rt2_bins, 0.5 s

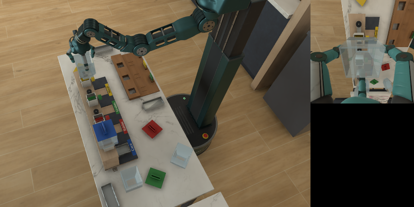R 680 -115 327, 0 1 -100, -87 49 1, 90, tips 0 -56 152, 49 28 153, -42 24 152. Base. Camera 747 850 1347, -26 -49 -83, -92 38 6

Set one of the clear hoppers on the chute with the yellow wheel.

0 139 118 107 128 128 128 125 128 128 128 128 128 128 128 128 128 128 128 128
